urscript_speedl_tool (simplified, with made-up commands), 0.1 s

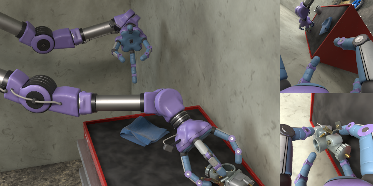R 245 851 1113, 61 54 -58, 21 59 78, 90, tips 0 -54 179, 56 0 179, 0 56 179, -56 0 179. L -27 776 1774, 7 28 -96, -100 7 -5, 60, tips 0 40 179, 146 0 157, 0 -40 179, -146 0 158. Camera 905, 0 47 88, 100 0 0

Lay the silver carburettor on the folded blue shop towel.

right: speedl(in_tool([0.000, 0.000, 0.000, 0.00, 0.00, 0.00]), a=5)
right: rq_move(149)
right: set_thumb([0.000, 0.024, 0.000])
right: set_index([-0.017, 0.000, 0.000])
right: set_middle([0.000, -0.017, 0.000])
right: set_ring([0.017, 0.000, 0.000])
left: speedl(in_tool([0.000, 0.000, 0.000, 0.00, 0.00, 0.00]), a=5)
left: rq_move(176)
left: set_thumb([0.000, 0.000, 0.000])
left: set_index([0.000, 0.000, 0.000])
left: set_middle([0.000, 0.000, 0.000])
left: set_ring([0.000, 0.000, 0.000])
